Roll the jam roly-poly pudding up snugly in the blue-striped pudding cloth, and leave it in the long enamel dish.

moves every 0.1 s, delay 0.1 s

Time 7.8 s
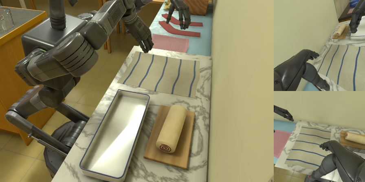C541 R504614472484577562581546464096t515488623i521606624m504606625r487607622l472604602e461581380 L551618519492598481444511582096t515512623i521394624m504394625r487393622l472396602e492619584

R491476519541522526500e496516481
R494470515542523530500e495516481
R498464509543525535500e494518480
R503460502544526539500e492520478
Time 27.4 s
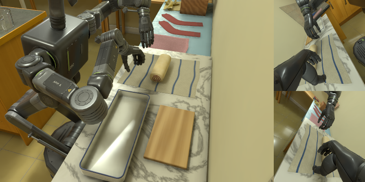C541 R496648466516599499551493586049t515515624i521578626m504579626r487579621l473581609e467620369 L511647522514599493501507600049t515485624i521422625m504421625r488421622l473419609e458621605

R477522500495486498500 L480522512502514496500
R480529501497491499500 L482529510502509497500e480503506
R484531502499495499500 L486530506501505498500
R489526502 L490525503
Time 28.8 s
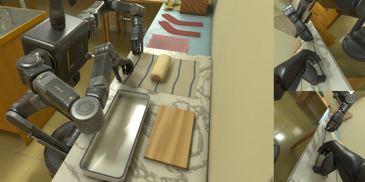C541 R485664466520598496531497595049t515515624i521578626m504579626r487579621l473581609e465629367 L502663528519598493523503597049t515485624i521422625m504421625r488421622l473419609e447622607

R499504499 L499503499
R499503499 L500502499
R500502499 L500502499
hold
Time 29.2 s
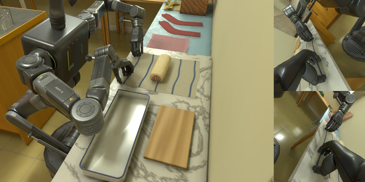C541 R485666466520598496531497595049t515515624i521578626m504579626r487579621l473581609e465631367 L502665528519598493523503597049t515485624i521422625m504421625r488421622l473419609e446621607

R500502499
hold
Li500499500
hold
hold
L500501499
hold
Lt500499501
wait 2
R500502500t500505500i500495500m500494500r500495500l500494500 L500502499t500495500i500505500m500505500r500505500l500506500
R501502501 L500502497
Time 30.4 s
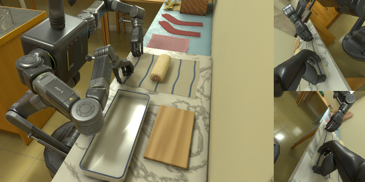C541 R485666466520598496531498595049t515515624i521579626m504579626r487579621l473581609e465631367 L502666528519598493523502597049t515485625i521421625m504421625r488421622l473419609e447621607

R501502502i500495500m500494500r500495500l500494500 L499502496t500494499i500505500m500505500r500505500l500506500
R501502502t501505500i500494500m500494500r500495500l500494500 L499501495i500505500m500505500r500505500l500506500
R501502502t501505500i500494500m500494500r500495500l500494500 L499501496i500505500r500505500
R501503502i500494500m500494500r500495500l500495500 L499502496t501496500i500504500m500505500r500505500l500505500
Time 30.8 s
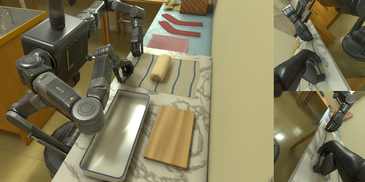C541 R485666467520598496531497595041t514517624i521574626m504571626r487573621l473574609e466631368 L501666527519598493523502597039t514481624i521427625m504428625r488427622l473427609e447621607

R501503502t501506500i500493500m500494500r500495500l500495500 L499502496t500496500i500504500m500504500r500505500l500505500
R501502502t501506500i500493500m500494500r500495500l500495500 L499502496500500501500i500504500m500505500r500505500
R501502502501500500500t501506500i500493500m500494500r500495500l500495500 L499501495499500501500t501495500i500504500m500505500r500505500l500504500
R501503501t501506499i501492499m500494499r500495500l500495500 L499502495t501495500i500504500m500505500r500505500l500504500
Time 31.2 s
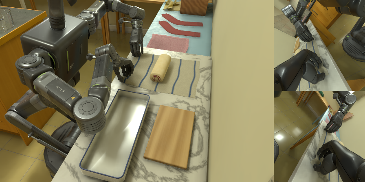C541 R485666469520598497531497595029t514521625i520568626m504563626r487566621l473567609e467631369 L501666526519598493523503597031t514479624i521432625m504433625r488434622l473433609e448621607

R501503501t501506499i501492499m500494499r500495500l500495500 L498502495i500504500m500505500r500505500l500504500
R501503502t501507500i500492499m500494500r500495500l500495500 L498502495t501493500i500505500m500505500r500505500l500504500
R501502502501500500500m500495500r500495500l500495500 L498501495498501501500i500505500m500505500r500505500l500504500
R500502501t500504500i500493499m500495500r500495500l500495500 L498502495t502492500i500505500m500505500r500505500l500504500
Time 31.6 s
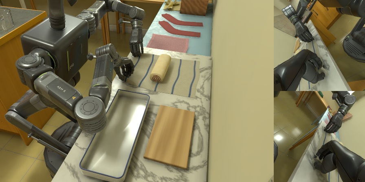C541 R486666470521598498531496595016t515528624i521561626m504555625r487560622l472560609e467631370 L501666525519598492523503597025t513478625i521436625m504440625r488440622l473438609e449621607

R501503501501500500500t500506500i500493500m500495500r500495500l500495500 L498502495498500501500t502492500i500505500m500505500r500505500l500504500
R501503502501500500500t500507500i500495500m500495500r500495500l500495500 L499502495t502491499i500505500m500505500r500505500l500504500
R502502503502500500500t501508500i500494500m500496500r500495500l500495500 L499502496498500501500t502490499i500505500m500505500r500505500l500504500
R502502503t501510499i500494499r500495500l500495500 L499502496t502491499i500506500m500505500r500505500l500504500
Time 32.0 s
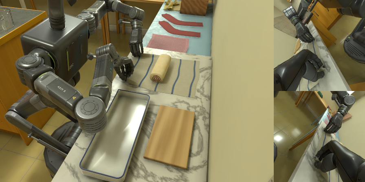C541 R486666471521598499531495595007t514529625i521554626m504549626r487554622l472554609e467632371 L500666523518598490523505597013t513472625i521442626m504446625r488446622l473443609e449621607

R501501502502500500500t502511499i500494499r500495500 L499501496498500501500t502493500i500506500m500505500r500505500l500504500
R500500501t502510499 L499499497t501493500i500506499m500504500l500505500
R501496500t502510499 L500496498t501494500i500506499
R502492500t502512496i499494498m500497498 L501492498t501492500
